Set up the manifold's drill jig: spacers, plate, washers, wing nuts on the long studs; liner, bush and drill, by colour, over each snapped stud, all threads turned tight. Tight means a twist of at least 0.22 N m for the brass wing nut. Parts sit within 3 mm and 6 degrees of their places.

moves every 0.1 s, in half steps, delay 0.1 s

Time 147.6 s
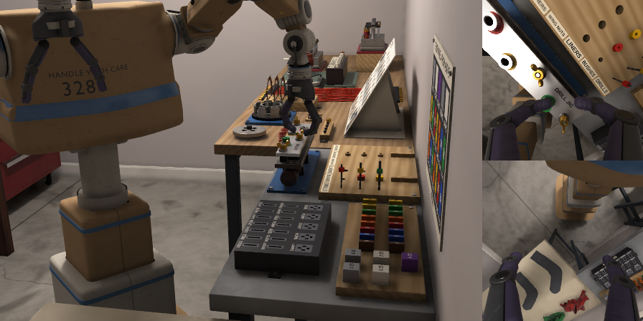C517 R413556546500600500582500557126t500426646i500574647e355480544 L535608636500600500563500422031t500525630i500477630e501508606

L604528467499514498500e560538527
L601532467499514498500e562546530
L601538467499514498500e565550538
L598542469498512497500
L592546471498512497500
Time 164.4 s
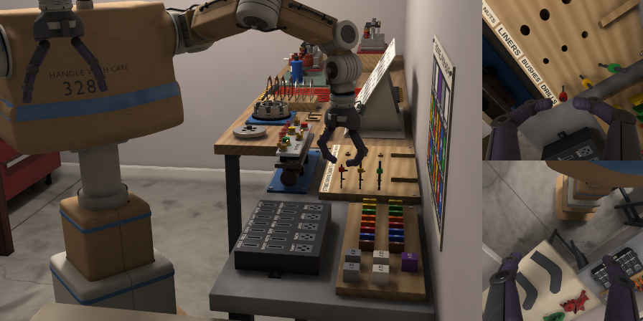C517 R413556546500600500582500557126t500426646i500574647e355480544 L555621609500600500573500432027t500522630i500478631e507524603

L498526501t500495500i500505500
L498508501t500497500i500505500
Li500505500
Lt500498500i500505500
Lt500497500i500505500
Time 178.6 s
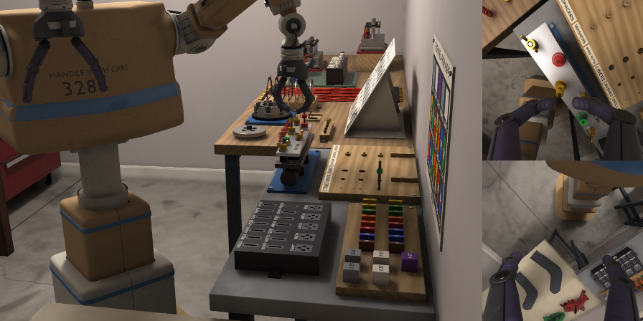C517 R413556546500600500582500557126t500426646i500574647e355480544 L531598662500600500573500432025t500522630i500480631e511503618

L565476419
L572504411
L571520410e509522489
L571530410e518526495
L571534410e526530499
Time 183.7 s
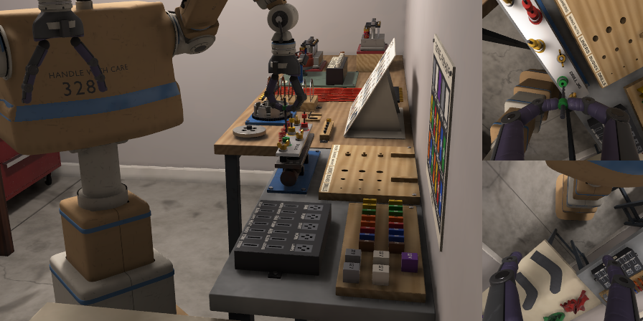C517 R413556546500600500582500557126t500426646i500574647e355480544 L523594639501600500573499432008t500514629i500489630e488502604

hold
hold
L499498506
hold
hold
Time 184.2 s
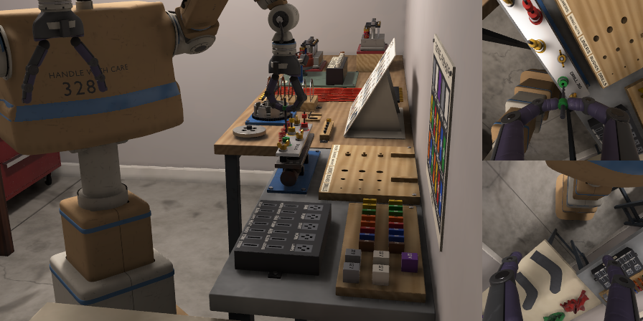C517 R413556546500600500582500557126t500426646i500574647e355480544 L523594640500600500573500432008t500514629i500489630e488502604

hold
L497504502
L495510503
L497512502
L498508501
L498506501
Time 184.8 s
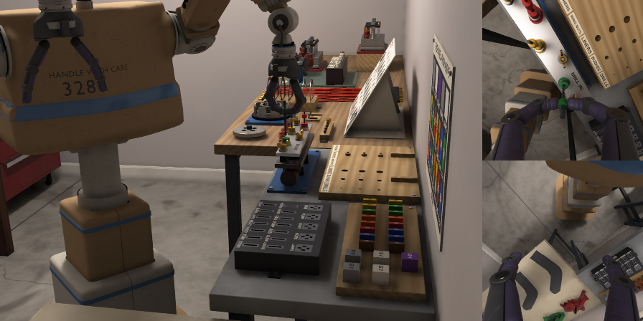C517 R413556546500600500582500557126t500426646i500574647e355480544 L523596640500600500573500432008t500514629i500489630e490503603

L497506502
hold
L498500501
hold
hold
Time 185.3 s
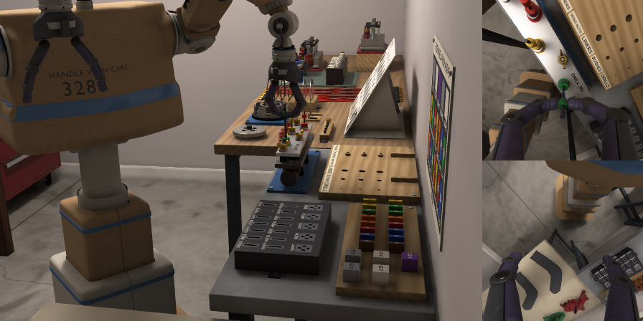C517 R413556546500600500582500557126t500426646i500574647e355480544 L523598640500600500573500432008t500514629i500489630e491505603

L498516501
L498534501t500494497i500512493
L499542503
L498538501
L497528502
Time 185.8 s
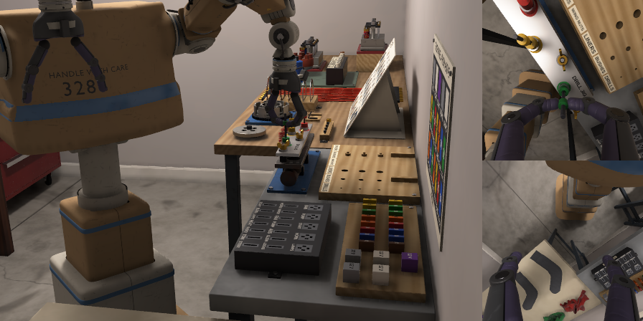C517 R413556546500600500582500557126t500426646i500574647e355480544 L523605640500600500573500432008t500514629i500489630e494509602

L497516502
L497506502
hold
hold
L498496501
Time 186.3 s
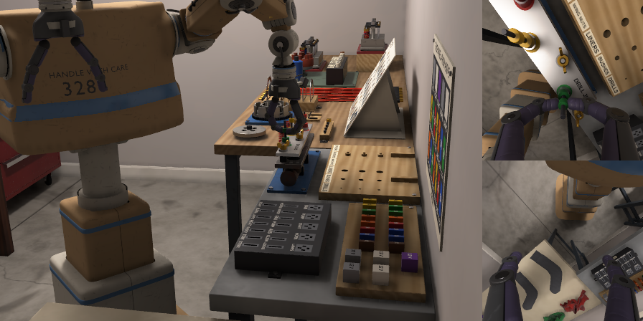C517 R413556546500600500582500557126t500426646i500574647e355480544 L523609640500600500573500432008t500514629i500489630e497513601

Lt500495498i500509495
Lt500498499i500503498
L498494501t500501500i500499500
L498492501t500503500i500497500
L498486501t500505500i500496500
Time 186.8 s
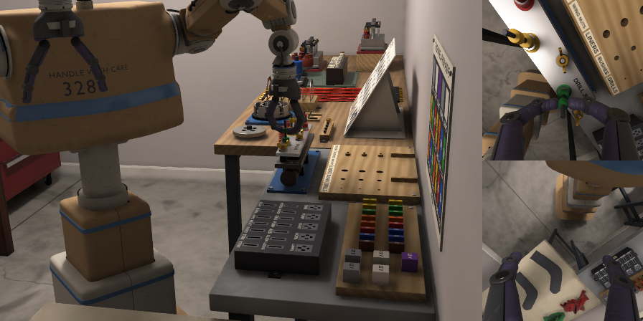C517 R413556546500600500582500557126t500426646i500574647e355480544 L523608640500600500573500432011t500515630i500487630e497513601

L505464504t500516501i500484500
L513438505t500512501i500486500
L537418511
L559406518
L576408523e519446555
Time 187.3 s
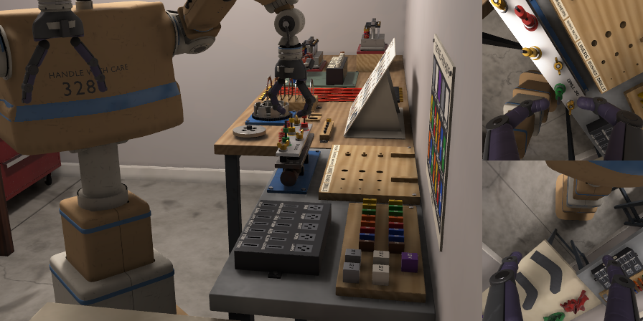C517 R413556546500600500582500557126t500426646i500574647e355480544 L529594641500600500573500432040t500529631i500473630e494505604

L582418524t500499499
L571434522
L549454515
L526474509
hold
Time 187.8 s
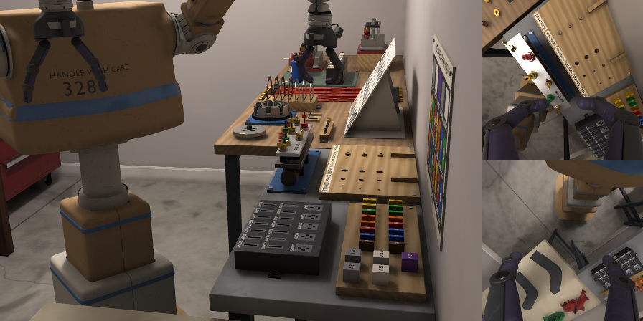C517 R414556546500600500582500557126t500426646i500574647e355480544 L547577646500600500573500432040t500528630i500472630e500494617

hold
hold
hold
hold
L496498498
hold
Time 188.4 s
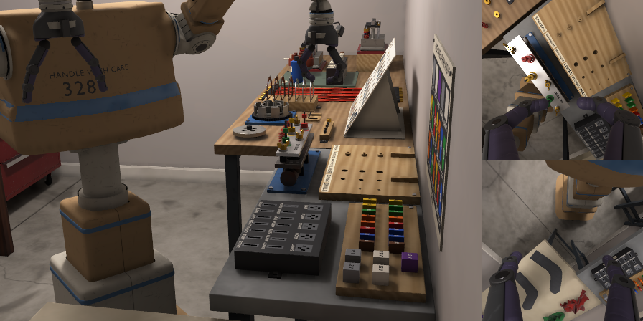C517 R413556546500600500582500557126t500426646i500574647e355480544 L547577646500600500573500432040t500528630i500472630e500494618

hold
hold
hold
hold
hold
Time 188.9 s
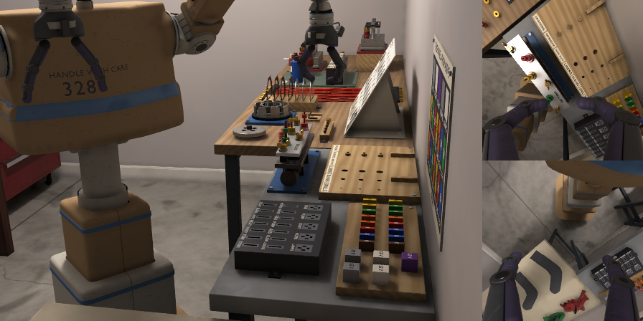C517 R413556546500600500582500557126t500426646i500574647e355480544 L547577646500600500573500432040t500528630i500472630e500494618

hold
hold
hold
hold
hold
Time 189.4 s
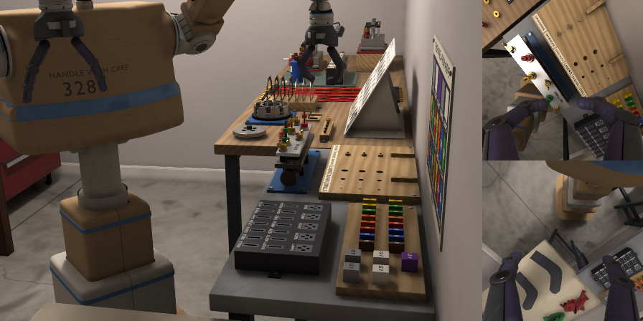C517 R413556546500600500582500557126t500426646i500574647e355480544 L547577645500600500573500432040t500528630i500472630e500494618

done
